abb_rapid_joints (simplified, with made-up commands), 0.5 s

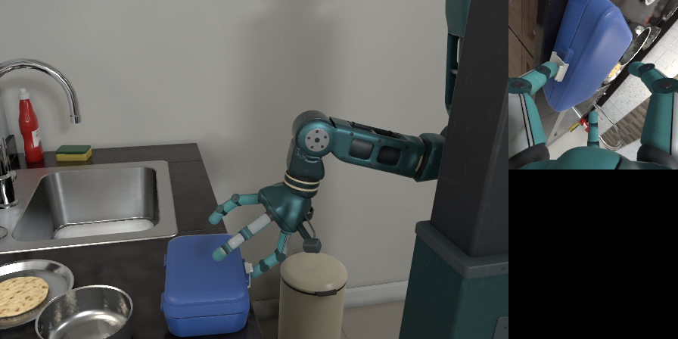R joints -79 -16 119 1 -93 -6, 132 331 102, 7 77 -64, 6 63 77, 118, tips 0 -68 152, 58 34 153, -58 34 153. Torso joints 801. Camera -542 452 525, 90 -21 -38, -22 -97 2
MoveAbsJ [-78.6,-15.9,119.1,1.2,-92.8,-6.3], v10, fine, tool0;
g_MoveTo 118.4;
Set_thumb [0.0,-67.9,152.3];
Set_index [58.3,33.6,152.7];
Set_middle [-58.4,33.7,152.7];
Set_torso [800.7];

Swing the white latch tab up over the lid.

MoveAbsJ [-76.9,-23.4,125.2,1.5,-91.3,-8.0], v80, fine, tool0;
g_MoveTo 141.9;
Set_thumb [0.0,-80.2,153.5];
Set_index [70.8,40.9,152.8];
Set_middle [-70.9,41.0,152.8];
